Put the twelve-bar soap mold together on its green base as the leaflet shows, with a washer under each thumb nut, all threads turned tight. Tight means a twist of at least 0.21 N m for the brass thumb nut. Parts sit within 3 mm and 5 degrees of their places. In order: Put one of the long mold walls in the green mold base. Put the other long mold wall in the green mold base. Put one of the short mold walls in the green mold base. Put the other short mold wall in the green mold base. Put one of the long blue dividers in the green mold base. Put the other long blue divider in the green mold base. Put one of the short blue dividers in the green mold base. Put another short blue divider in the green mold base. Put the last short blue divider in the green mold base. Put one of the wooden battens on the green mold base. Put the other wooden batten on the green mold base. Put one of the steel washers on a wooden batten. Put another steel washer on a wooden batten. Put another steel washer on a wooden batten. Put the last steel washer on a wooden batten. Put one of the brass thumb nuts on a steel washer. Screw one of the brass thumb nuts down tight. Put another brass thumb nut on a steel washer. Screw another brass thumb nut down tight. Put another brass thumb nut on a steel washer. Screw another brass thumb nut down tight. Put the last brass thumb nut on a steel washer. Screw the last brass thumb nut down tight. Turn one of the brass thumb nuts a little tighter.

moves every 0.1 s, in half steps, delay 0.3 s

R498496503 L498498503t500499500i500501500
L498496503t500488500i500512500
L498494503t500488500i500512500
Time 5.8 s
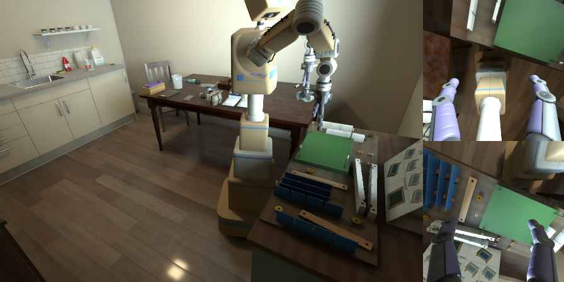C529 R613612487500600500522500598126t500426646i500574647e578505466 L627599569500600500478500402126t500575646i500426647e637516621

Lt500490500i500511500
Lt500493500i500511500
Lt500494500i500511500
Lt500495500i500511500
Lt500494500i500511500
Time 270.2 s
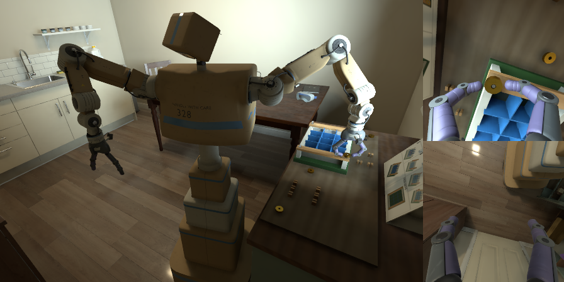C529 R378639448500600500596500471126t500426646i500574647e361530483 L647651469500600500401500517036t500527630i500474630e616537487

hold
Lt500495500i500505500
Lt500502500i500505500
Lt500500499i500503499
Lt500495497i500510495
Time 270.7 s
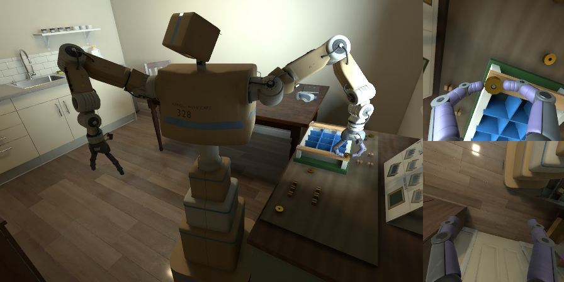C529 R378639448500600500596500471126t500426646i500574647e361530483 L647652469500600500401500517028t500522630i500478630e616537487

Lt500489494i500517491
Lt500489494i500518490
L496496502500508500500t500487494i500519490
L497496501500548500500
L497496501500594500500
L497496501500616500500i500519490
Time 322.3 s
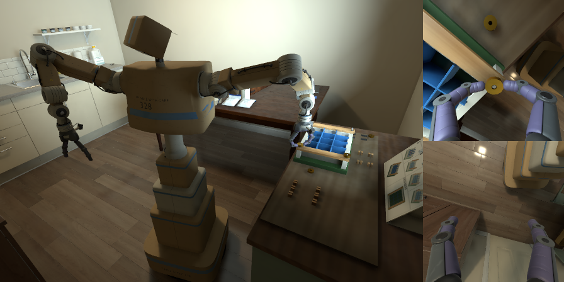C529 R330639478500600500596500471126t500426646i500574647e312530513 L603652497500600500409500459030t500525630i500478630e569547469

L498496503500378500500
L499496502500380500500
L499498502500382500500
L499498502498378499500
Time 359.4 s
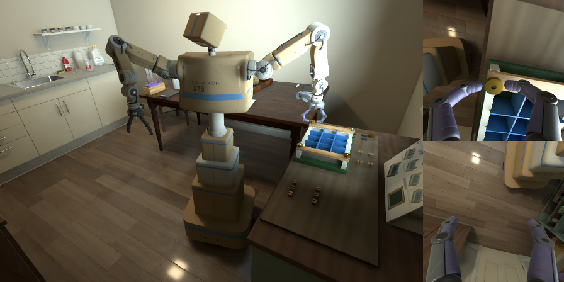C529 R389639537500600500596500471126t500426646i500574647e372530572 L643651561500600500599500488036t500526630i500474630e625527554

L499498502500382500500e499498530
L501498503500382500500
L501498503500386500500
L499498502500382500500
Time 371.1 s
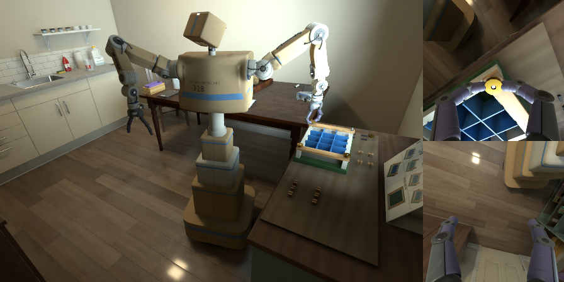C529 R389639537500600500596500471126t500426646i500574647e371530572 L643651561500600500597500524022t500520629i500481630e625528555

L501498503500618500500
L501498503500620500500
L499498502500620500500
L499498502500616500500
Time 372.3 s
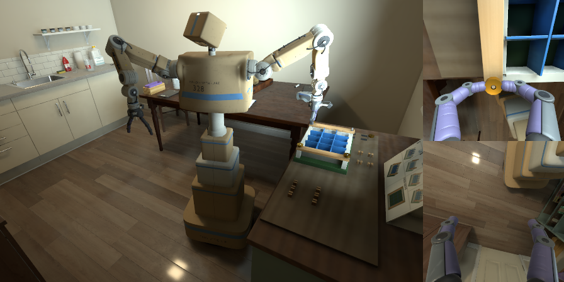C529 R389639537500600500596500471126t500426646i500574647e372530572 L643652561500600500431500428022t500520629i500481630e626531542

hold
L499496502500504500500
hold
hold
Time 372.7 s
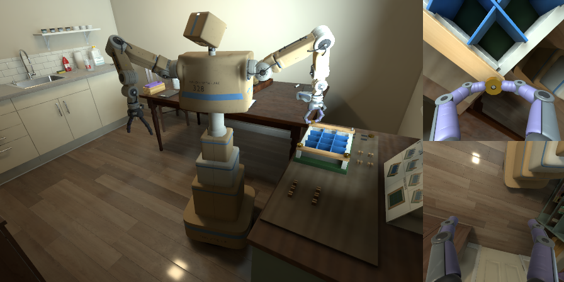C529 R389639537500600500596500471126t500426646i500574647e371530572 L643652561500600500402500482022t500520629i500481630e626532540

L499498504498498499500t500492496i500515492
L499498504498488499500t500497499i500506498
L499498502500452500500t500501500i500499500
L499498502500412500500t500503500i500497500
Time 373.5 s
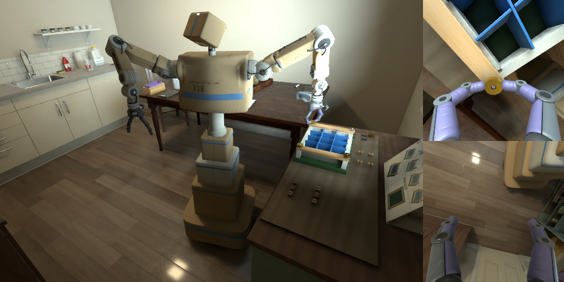C529 R389639537500600500596500471126t500426646i500574647e371530572 L643652561500600500418500443028t500523630i500478630e626531542

L500496500500384500500i500499500
L499496502500382500500
L499498502500384500500t500500501
L499498502500384500500
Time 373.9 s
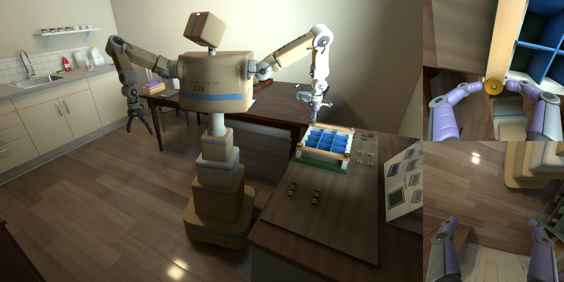C529 R389639537500600500596500471126t500426646i500574647e371530572 L643652561500600500489500401037t500527629i500473630e626529547

L499498502500384500500
L499498502500384500500
L499498502500384500500
L499496502500382500500
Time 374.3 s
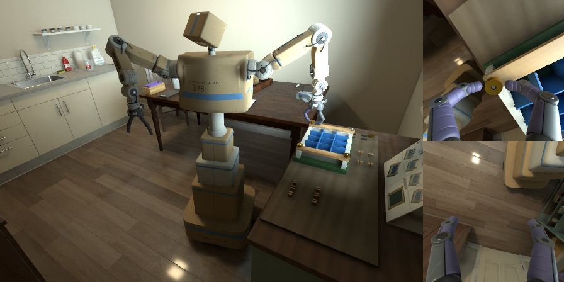C529 R389639537500600500596500471126t500426646i500574647e371530572 L643652561500600500568500426037t500527630i500473630e626528551

L499496502500384500500
L499498502500384500500
L501498503500384500500
L501498503500380500500
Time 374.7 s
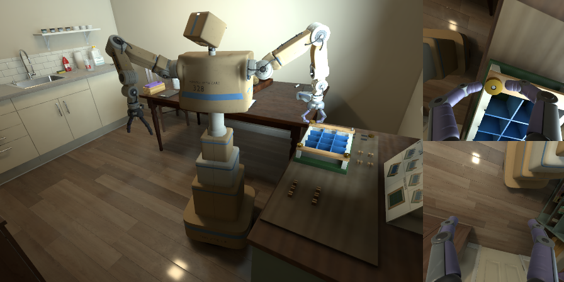C529 R389639537500600500596500471126t500426646i500574647e371530572 L643651561500600500600500503037t500527630i500473630e625527555

L499498502500382500500
L499498502500384500500
L499498502499384502500
L501498503499384502500
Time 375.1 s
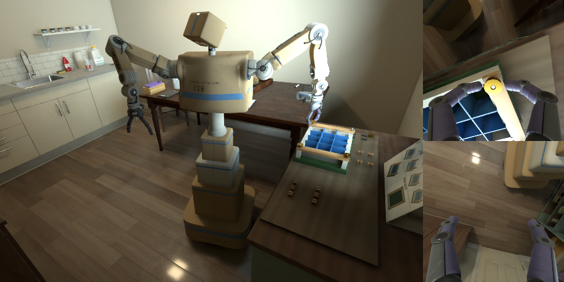C529 R389639537500600500596500471126t500426646i500574647e372530572 L643652561500600500564500577037t500527630i500473630e625527560

L501498503500384500500
L501496503500382500500
L499496502500382500500
L499498502500384500500
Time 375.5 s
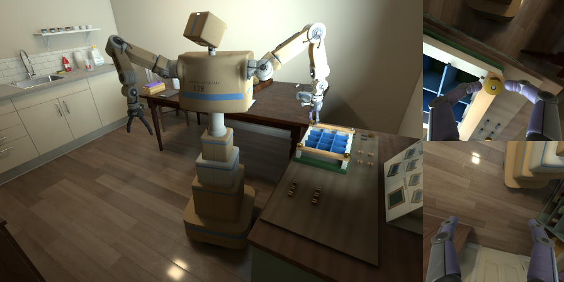C529 R389639537500600500596500471126t500426646i500574647e372530572 L643652561500600500485500599037t500527630i500473630e625528565

L499498502500384500500
L499498502500392500500
L499498502500430500500
L501498503500474500500
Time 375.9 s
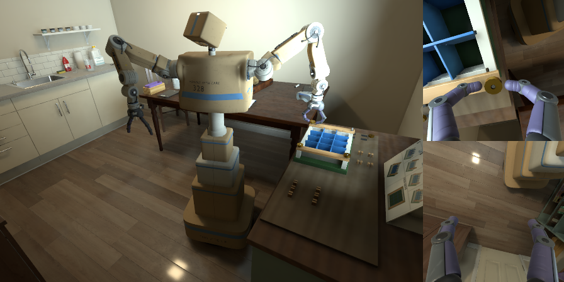C529 R389639537500600500596500471126t500426646i500574647e372530572 L643652561500600500416500554037t500527630i500473630e624528570

hold
hold
Lt500495500i500505500
hold
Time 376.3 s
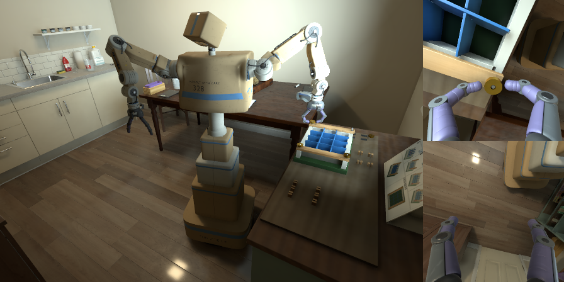C529 R389639537500600500596500471126t500426646i500574647e372530572 L643652561500600500401500514037t500527630i500473630e624529572

Li500505500
Lt500500499i500505500
L499498502t500503499i500502500
Lt500498498i500507497
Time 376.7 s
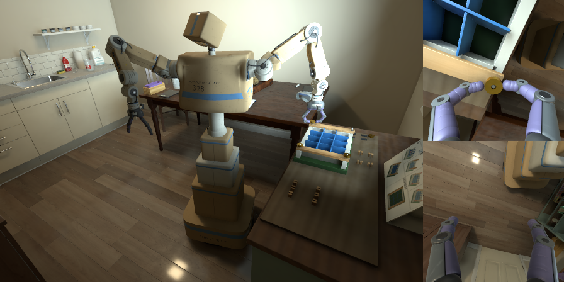C529 R389639537500600500596500471126t500426646i500574647e372530572 L643652561500600500401500514028t500523630i500478631e624529572

Lt500492496i500514493
Lt500488494i500519489
L498496503500508500500t500490495i500518490
L498496503500546500500t500488495i500519490
L496496502500588500500
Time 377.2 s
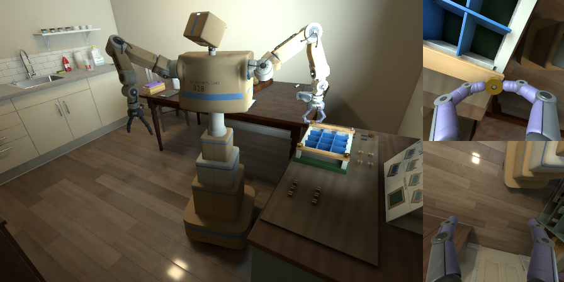C529 R389639537500600500596500471126t500426646i500574647e372530572 L643652561500600500401500514024t500522628i500481630e624529572

L497496501500610500500i500519490
L498496503500614500500
L498496503498616499500
L498496503498616499500
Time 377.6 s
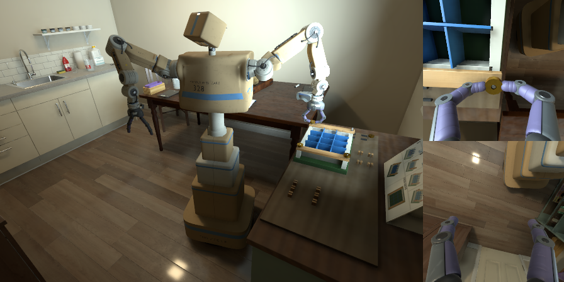C529 R389639537500600500596500471126t500426646i500574647e372530572 L643652561500600500421500562022t500520629i500481629e624528569

L498496503500614500500
L498496503500614500500
L498498503500616500500
L499498504500614500500
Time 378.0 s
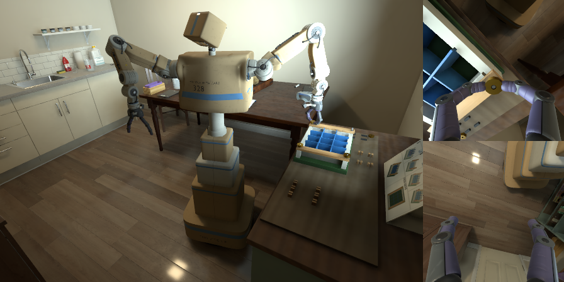C529 R389639537500600500596500471126t500426646i500574647e372530572 L643652560500600500493500600022t500520629i500481629e625528564

L499496504498614499500
L499496504498614499500
L499498504499614497500
L499498504501616498500
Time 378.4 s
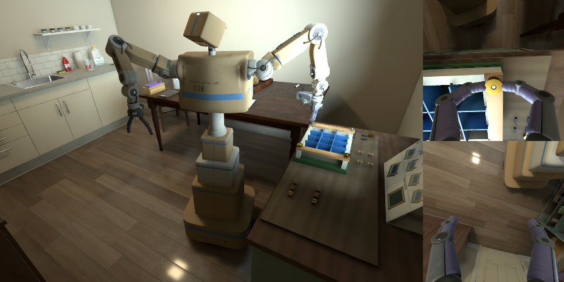C529 R389639537500600500596500471126t500426646i500574647e371530572 L643652560499600500570501572022t500520629i500481629e625528559

L499496504500612500500
L501496503500614500500
L501498503498614499500
L501498503498612499500
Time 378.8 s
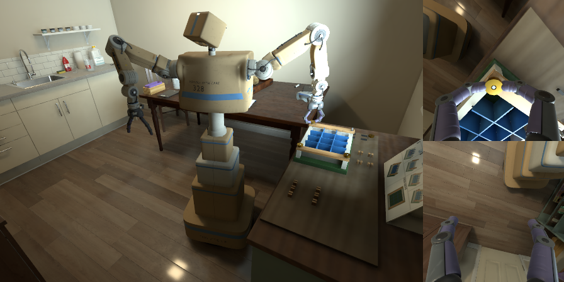C529 R389639537500600500596500471126t500426646i500574647e371530572 L643652561500600500600500497022t500520629i500482629e626528554

L501496503498616499500
L501496503500614500500
L501498503500612500500
L501498503500614500500
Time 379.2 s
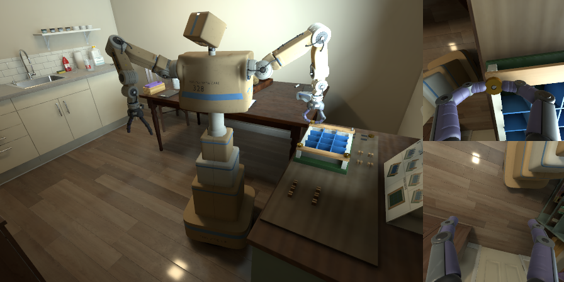C529 R389639537500600500596500471126t500426646i500574647e371530572 L643652561500600500565500424022t500520629i500482629e626529550

L501496503498614499500
L499498502498614499500
L499498502500616500500
L499496502500616500500e499504487
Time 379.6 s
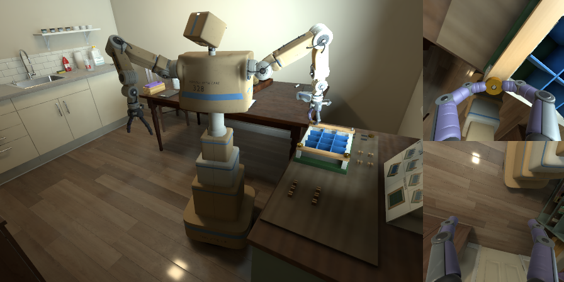C529 R389639537500600500596500471126t500426646i500574647e371530572 L643652561500600500488500401022t500520629i500482629e626530545

L499498502500614500500
L499498502500606500500
L499496502500568500500
L499496502500526500500
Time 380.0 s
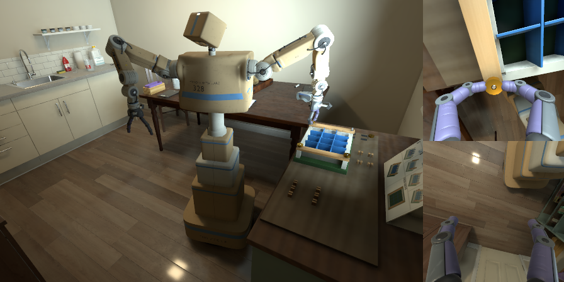C529 R389639537500600500596500471126t500426646i500574647e372530572 L643652561500600500418500442022t500520629i500482629e626531542

hold
hold
L498496503498498499500t500492496i500514494
L498496503498488499500t500497499i500505499
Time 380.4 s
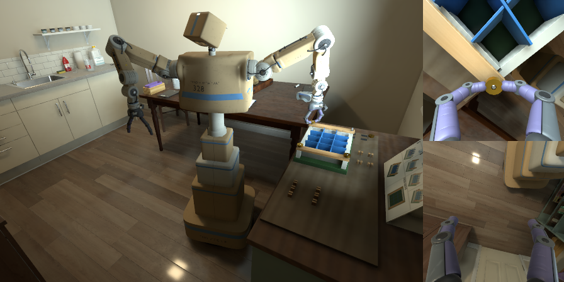C529 R389639537500600500596500471126t500426646i500574647e372530572 L643652561500600500405500470022t500520629i500482629e626532540

L499498502500452500500t500501500i500499500
L499498502499412502500t500503500i500498500
L499498502499390502500t500505499i500496499
L499498504500386500500t500506500i500495499
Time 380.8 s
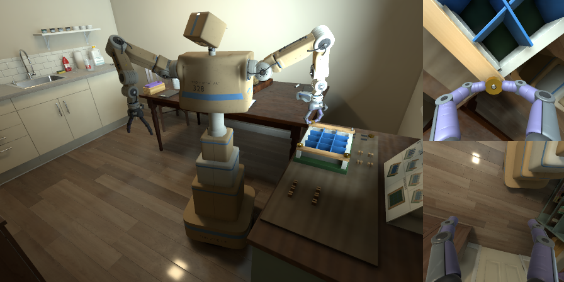C529 R389639537500600500596500471126t500426646i500574647e372530572 L643652561500600500410500456024t500521629i500480630e626532541

L499498502500384500500t500504501i500494500
L499498502500384500500t500501501i500497501
L499496502500382500500
L499496502500384500500
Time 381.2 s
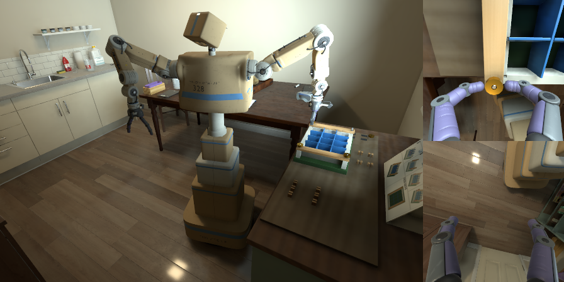C529 R389639537500600500596500471126t500426646i500574647e372530572 L643652561500600499471499404036t500527629i500475630e626530545

L499498502500384500500e499492526
L501498503500384500500
L501498503500384500500
L499498502500382500500
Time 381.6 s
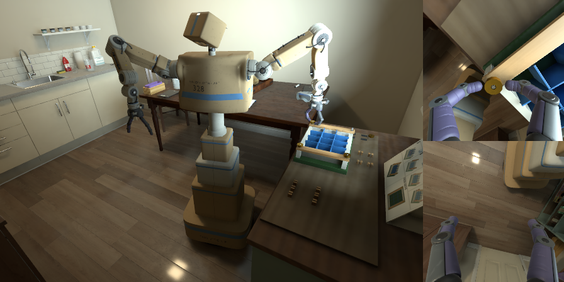C529 R389639537500600500596500471126t500426646i500574647e372530572 L643652561500600499553499415037t500527630i500474631e626529549

L499498502500382500500
L499498502499382502500
L499498502499384502500
L499496502500382500500
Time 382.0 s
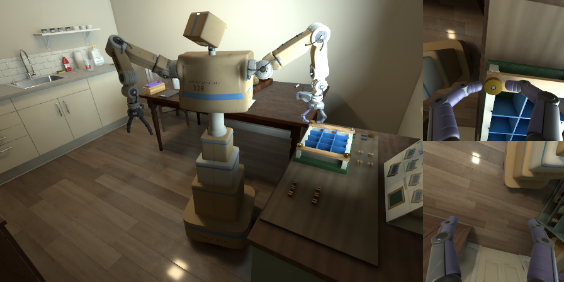C529 R389639537500600500596500471126t500426646i500574647e371530572 L643652561501600500599499484037t500527630i500474631e626528554

L499496502502384501500
L499498502500382500500
L501498503500382500500
L499498504500382500500
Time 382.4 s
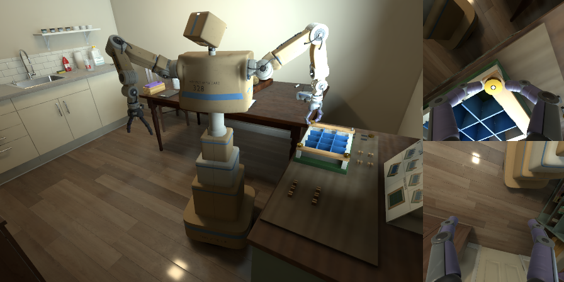C529 R389639537500600500596500471126t500426646i500574647e371530572 L643652561500600500578500563037t500527630i500474631e625527558

L501498503499384502500
L499498502499382502500
L499498502500386500500
L499498502500384500500
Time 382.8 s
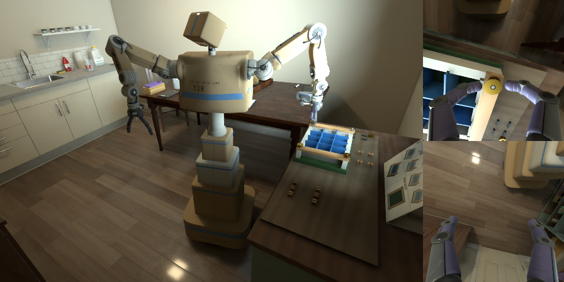C529 R389639537500600500596500471126t500426646i500574647e371530572 L643652561500600500502500600037t500527630i500474631e625528563

L499498502500382500500
L501496503500392500500
L501496503500432500500
L499498502
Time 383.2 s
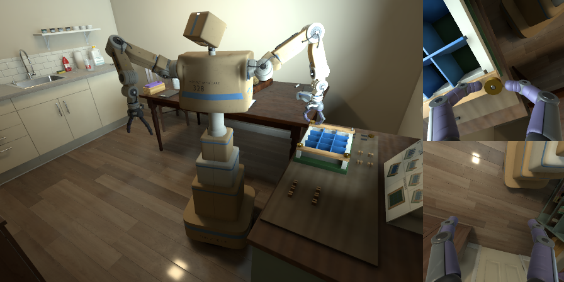C529 R389639537500600500596500471126t500426646i500574647e371530572 L643652561500600500426500568037t500527630i500474631e625528569

L499498502500496500500
hold
Lt500494500i500505500
hold
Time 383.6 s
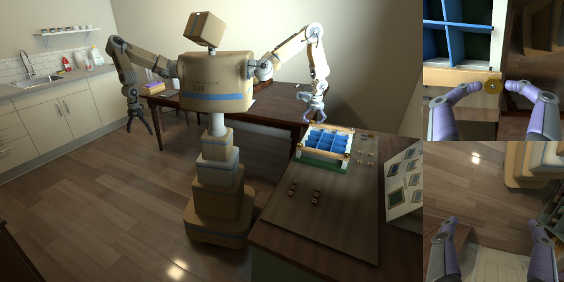C529 R389639537500600500596500471126t500426646i500574647e371530572 L643652561500600500409500542037t500527630i500474631e624529570

Lt500495500i500505500
Li500505500
Lt500503500i500505500
Lt500501499i500504498
Lt500495497i500511494
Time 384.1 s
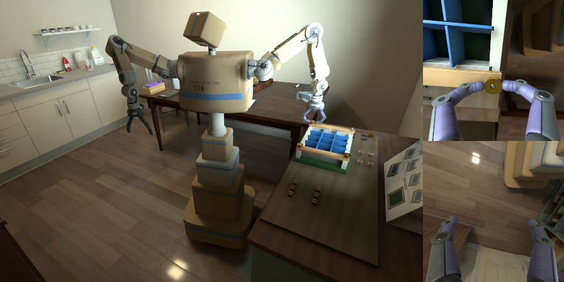C529 R389639537500600500596500471126t500426646i500574647e371530572 L643652561500600500410500543026t500521630i500479631e624529570

Lt500490495i500517490
L498498503500508500500t500490495i500518490
L498496503500548500500t500488495i500519490
L496496502500594500500i500519490
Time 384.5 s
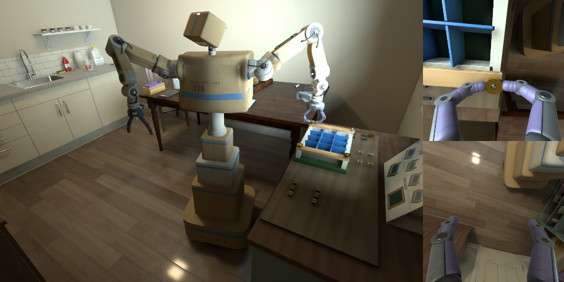C529 R389639537500600500596500471126t500426646i500574647e371530572 L643652561500600500410500543022t500521629i500482630e624529570

L496496502498620499500
L499496502498622499500
L498498503500624500500
L498498503500620500500
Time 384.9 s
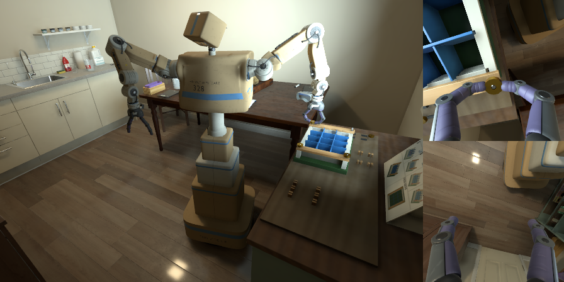C529 R389639537500600500596500471126t500426646i500574647e371530572 L643652561500600500446500584021t500520629i500482630e625528567

L498496503500624500500
L498496503500622500500
L498498503500624500500
L498498503498624499500
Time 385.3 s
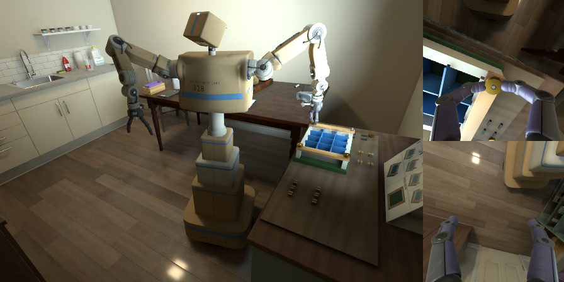C529 R389639537500600500596500471126t500426646i500574647e371530572 L643652560500600500532500595021t500520629i500482630e625528562

L499496504498624499500
L499496504500624500500
L499498504500622500500
L501496503498614499500
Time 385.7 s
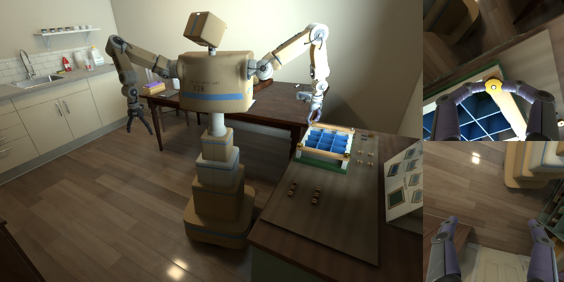C529 R389639537500600500596500471126t500426646i500574647e371530572 L643652560500600499594500534021t500520629i500482630e626528556

L501496503498576499500
hold
hold
hold
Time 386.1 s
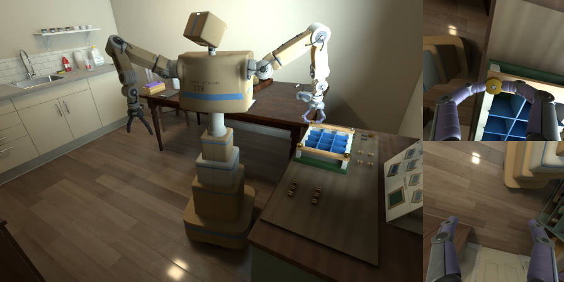C529 R389639537500600500596500471126t500426646i500574647e371530572 L643652561500600500592500461022t500520629i500481630e626528552

hold
L501498503500546500500
L501498503500584500500
L499498502500568500500
hold
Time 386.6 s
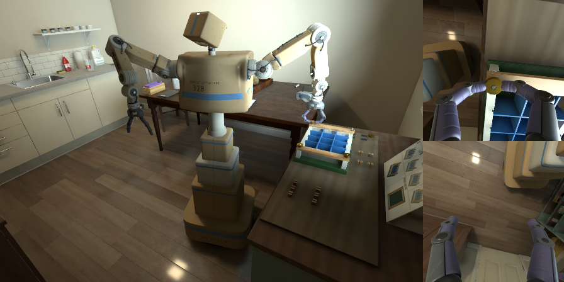C529 R389639537500600500596500471126t500426646i500574647e371530572 L643652561500600500587500450022t500520629i500481630e626529551

hold
L495498497498502499500
hold
hold
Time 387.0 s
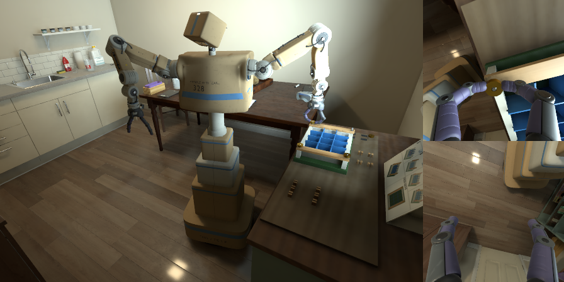C529 R389639537500600500596500471126t500426646i500574647e372530572 L643652561500600500568500427021t500520629i500482630e626529550

L495498497499498502500t500490495i500516492
L495498497499496502500t500496498i500506497
L495498497500494500500t500501500i500499500
L495498497500494500500t500503500i500498500
Lt500505500i500497500
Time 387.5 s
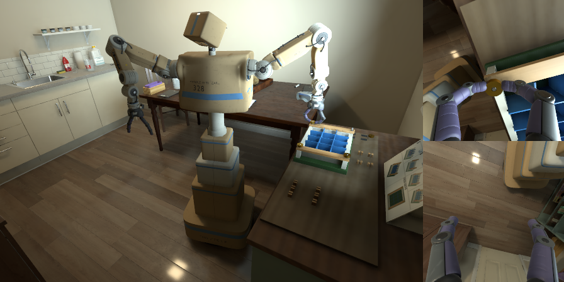C529 R389639537500600500596500471126t500426646i500574647e371530572 L643652561500600500568500427022t500520629i500482630e626529550

Lt500506500i500494500
Lt500504500i500494500
Lt500501500i500496500
Li500499500
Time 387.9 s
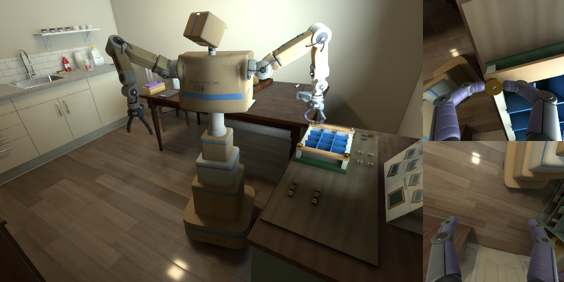C529 R389639537500600500596500471126t500426646i500574647e371530572 L643652561500600500570500429030t500525630i500478630e626529550

hold
hold
L499498504
hold
hold
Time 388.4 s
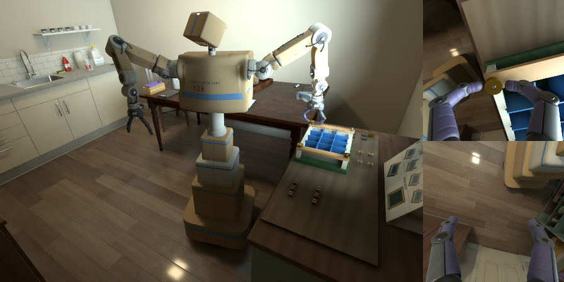C529 R389639537500600500596500471126t500426646i500574647e371530572 L643652561500600500570500429037t500527630i500473631e626529550

hold
Lt500495500i500505500
hold
Li500505500
Lt500502500i500505500
Li500505500
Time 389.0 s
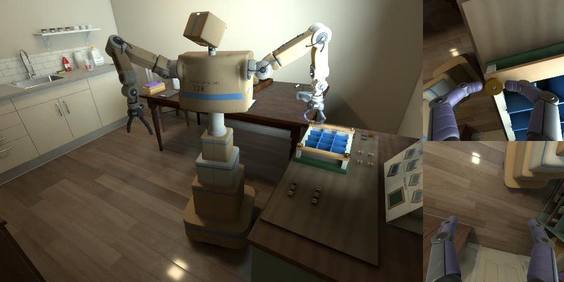C529 R389639537500600500596500471126t500426646i500574647e371530572 L643652561500600500570500429032t500524630i500476631e626529550

Lt500498499i500505498
Lt500492497i500513493
Lt500490496i500514492
L500498500500474500500t500489496i500516492
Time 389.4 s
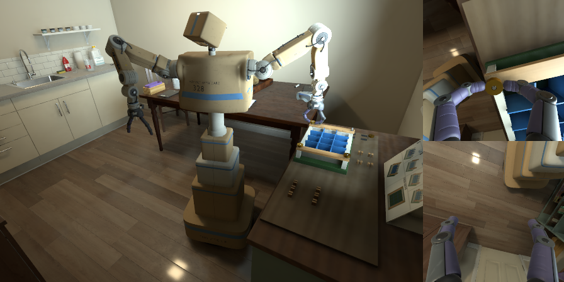C529 R389639537500600500596500471126t500426646i500574647e371530572 L643652561500600500570500429028t500525630i500480631e626529550

L498496499500428500500i500517491
L498496499499394502500t500488495i500520489
L500496500500382500500t500487493i500522487
L502496501500406500500i500520489
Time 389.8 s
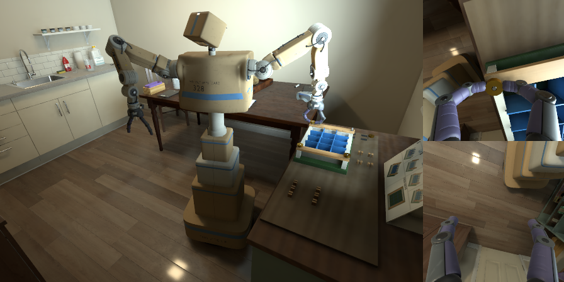C529 R389639537500600500596500471126t500426646i500574647e371530572 L643652561500600500580500439023t500521629i500481630e626529551

L500498500500452500500i500522488
Lt500486492i500524486
Lt500485491i500525485
hold
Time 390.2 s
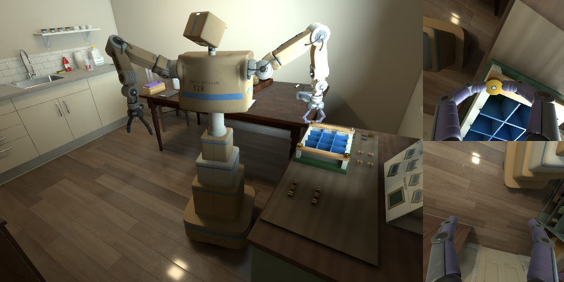C529 R389639537500600500596500471126t500426646i500574647e371530572 L643652561500600500600500506022t500520629i500482629e626528554

L502496501500478500500
L502496501500432500500
L502498501500396500500e497498529
L502496501498382499500
